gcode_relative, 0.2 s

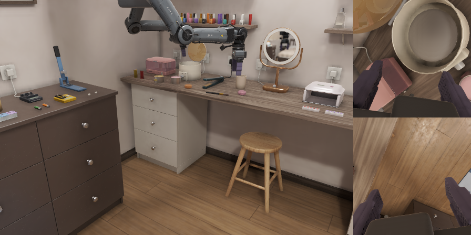R 534 16 209, 0 0 -100, 0 -100 0, 94. L 271 651 228, 14 51 -85, -8 -85 -52, 85. Base. Camera 145 -1602 578, 3 93 -37, 100 -3 0

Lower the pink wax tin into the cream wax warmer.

T2 G91 G1 X-15.5 Y-19.2 Z-14.3 A-5.6 B2.2 C6.1 S93.7
